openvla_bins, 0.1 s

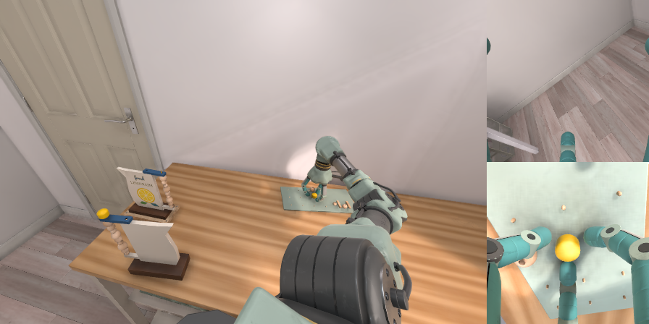R 315 145 819, 0 84 54, -74 36 -56, 36, tips 0 -26 146, 22 13 146, -22 13 146. L -568 276 -171, -83 -6 56, 51 -50 70, 142, tips 0 82 147, 71 -41 147, -71 -41 147. Base. Head -56 33. Camera 1372, 0 -84 -54

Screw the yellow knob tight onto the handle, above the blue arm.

128 128 128 128 128 128 48 128 128 128 128 128 128 128 128 128 128 128 128 128 128 128 255 128 128 128 128 128 128 128 128 128 128 128 128 128 128
